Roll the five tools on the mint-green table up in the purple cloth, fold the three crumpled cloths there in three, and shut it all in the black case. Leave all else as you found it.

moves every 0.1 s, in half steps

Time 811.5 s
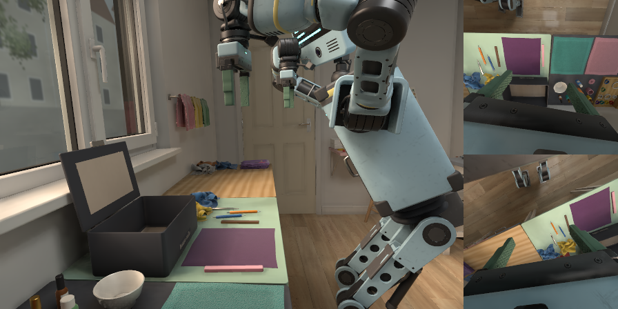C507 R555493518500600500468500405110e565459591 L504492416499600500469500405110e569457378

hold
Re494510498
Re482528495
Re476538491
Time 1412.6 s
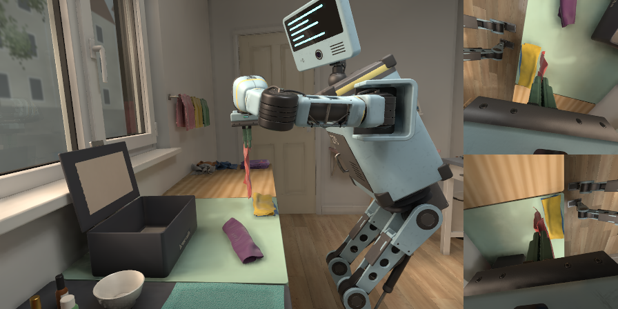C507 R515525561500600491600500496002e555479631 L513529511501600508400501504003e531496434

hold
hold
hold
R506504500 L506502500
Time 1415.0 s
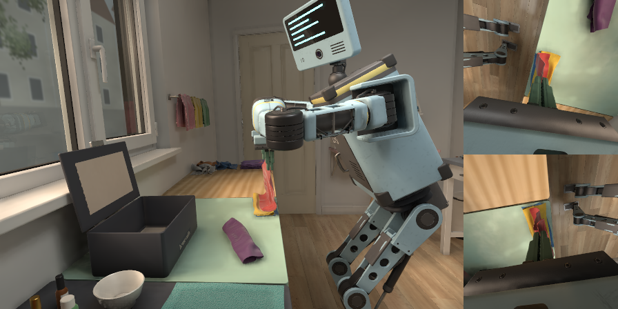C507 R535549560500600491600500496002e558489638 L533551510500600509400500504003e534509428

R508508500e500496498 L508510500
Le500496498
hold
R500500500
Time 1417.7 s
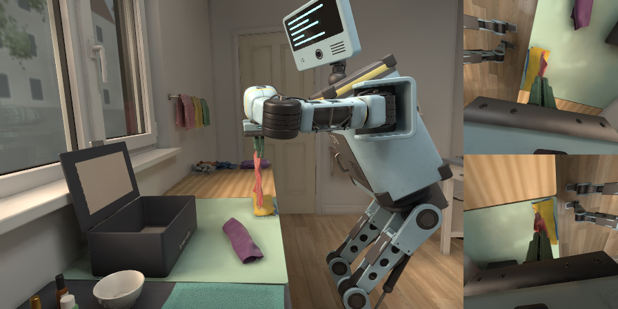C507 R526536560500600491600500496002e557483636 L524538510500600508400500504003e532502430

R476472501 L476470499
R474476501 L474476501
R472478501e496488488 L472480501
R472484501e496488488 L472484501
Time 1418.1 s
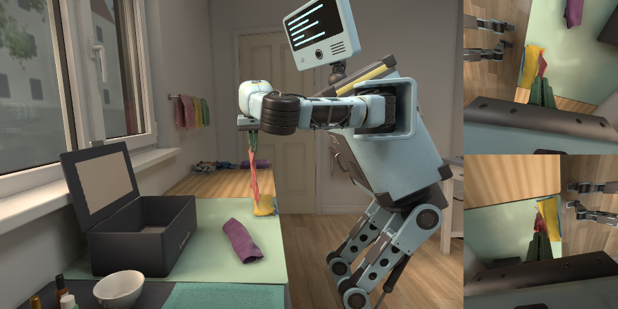C507 R520530561500600491600500496002e556481634 L518533510500600508400500504003e532499432

R474488501 L474488501
R480492501 L480492501
R486496501500500502500 L486496501
hold
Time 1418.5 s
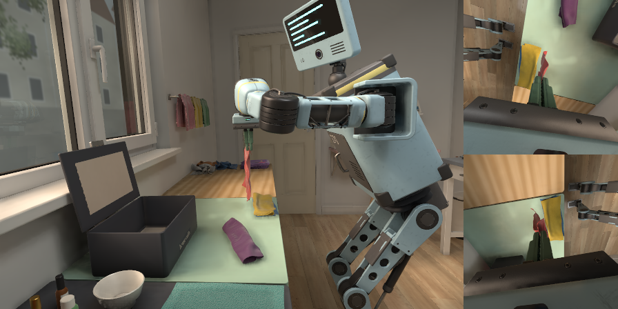C507 R516528561499600491600500496002e555480632 L514531510500600508400500504003e531498433

hold
hold
hold
hold
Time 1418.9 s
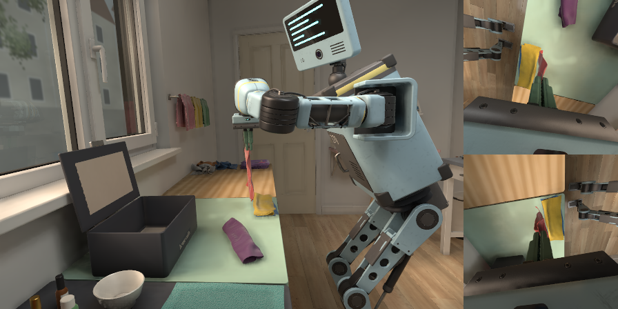C507 R516528561499600491600501496002e555480632 L514531510500600508400499504003e531498433

hold
hold
hold
hold
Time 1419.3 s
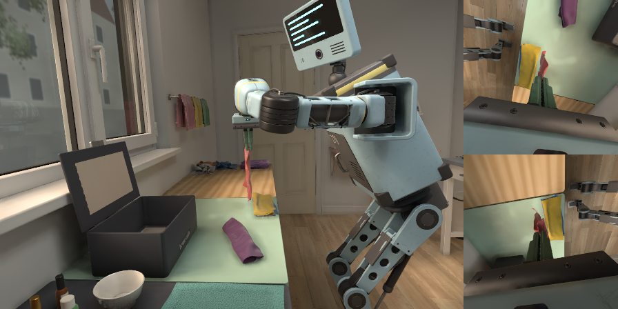C507 R516528561499600491600501496002e555480632 L514531510500600508400499504003e531498433

hold
hold
R500506500 L498506500
R500514502 L498512502
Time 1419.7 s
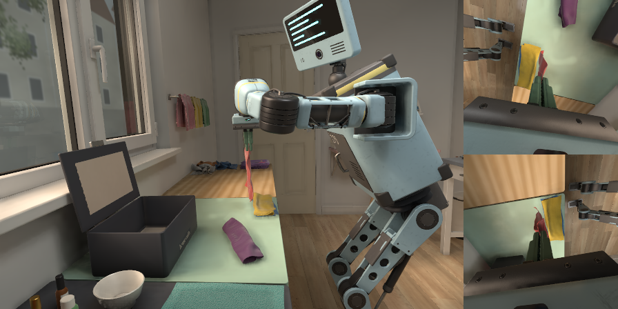C507 R516529561499600491600501496002e555480632 L514532510500600508400499504003e531498433

R504522504500500498500 L498520502502500498500
R508526504 L500524502
R510526502 L504526502
R512524500 L508526502e502506494
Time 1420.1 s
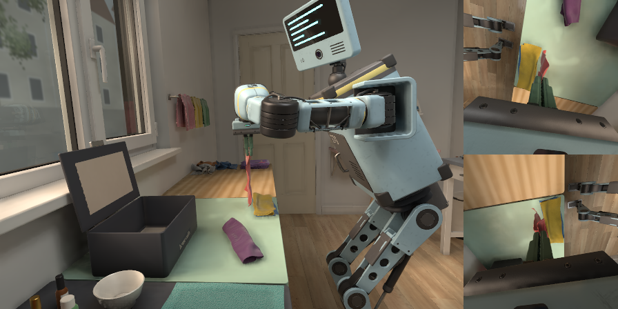C507 R517534561500600491600500496002e556483633 L514536511501600509400500504003e531501433

R518524499 L516524499
R524524499 L522522499
R524522499e506500510 L524522499
R522524501 L524524499
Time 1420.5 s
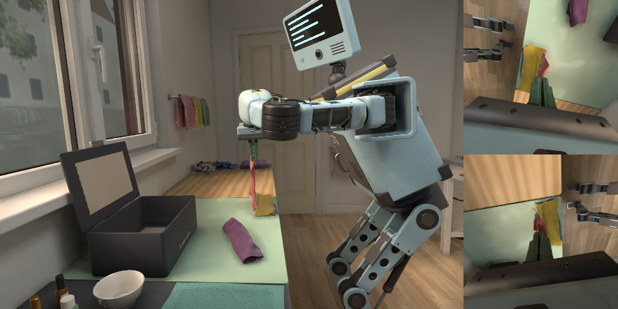C507 R522539561500600491600500496002e556485635 L518541511501600509400500504003e532503431

R520524499 L522524499
R520526499 L520526499
R520524499 L520524499
R520524499 L520524499
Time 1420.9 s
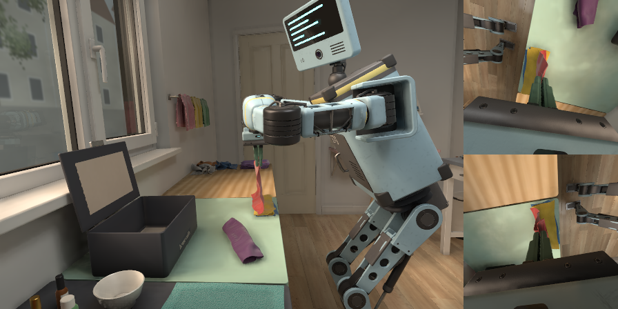C507 R526545561500600491600500496002e557487636 L523547511500600509400500504003e533506430

R518522499 L518522499
R516518499 L516520499
R512512500 L510514500
R506510500 L506508500
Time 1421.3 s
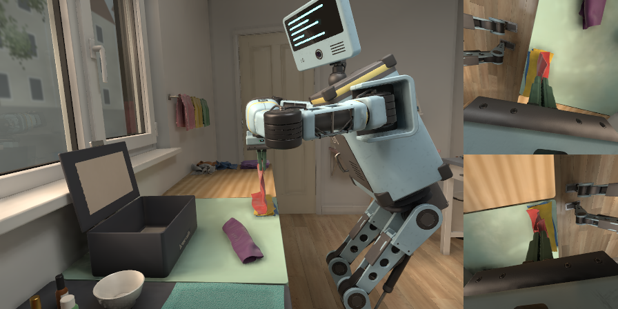C507 R529548561500600491600500496002e557488637 L526551510500600509400500504003e533508429

L504504500
R502502500
hold
hold
